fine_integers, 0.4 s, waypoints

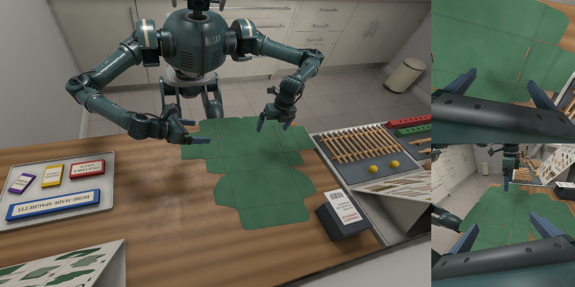R 470 -86 155, -12 91 -40, 95 22 23, 110. L 457 234 97, 0 0 -100, 10 100 0, 110. Base. Camera 957 -220 712, -59 25 -77, 27 96 10
47035,-8625,15528,-12090,-17787,-10573,11000,45718,23401,9677,-1546,-31375,10,11000,0,0,0

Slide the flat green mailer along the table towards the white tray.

48359,-9917,10581,-7473,-25754,-8170,11000,45722,23409,9715,-1544,-31377,27,11000,0,-2,0
